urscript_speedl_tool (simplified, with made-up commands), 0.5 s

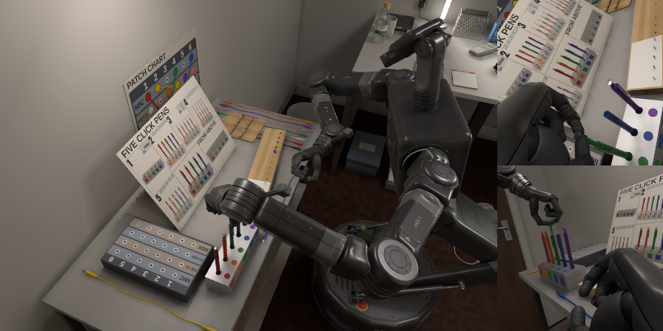R 177 840 787, -15 45 -88, -88 -46 -8, 4, tips 17 33 106, 18 61 108, 6 43 74, -10 40 66, -21 39 60. L -47 738 567, -7 100 2, 38 4 -93, 0, tips 19 -36 106, 19 -54 108, 7 -44 64, -10 -42 57, -22 -41 52. Base. Camera 1695, 0 70 71, 100 0 0

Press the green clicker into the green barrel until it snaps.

right: speedl(in_tool([0.000, 0.000, 0.000, 0.00, 0.00, 0.00]), a=5)
right: rq_move(244)
right: set_thumb([0.000, 0.000, 0.000])
right: set_index([0.000, 0.000, 0.000])
right: set_middle([0.000, 0.000, 0.000])
right: set_ring([0.000, 0.000, 0.000])
right: set_little([0.000, 0.000, 0.000])
left: speedl(in_tool([0.003, 0.003, 0.056, 0.00, 0.00, 0.00]), a=5)
left: rq_move(254)
left: set_thumb([0.000, 0.000, 0.000])
left: set_index([0.000, 0.000, 0.000])
left: set_middle([0.000, 0.000, 0.000])
left: set_ring([0.000, 0.000, 0.000])
left: set_little([0.000, 0.000, 0.000])
set_base([0.000, 0.000, 0.000])
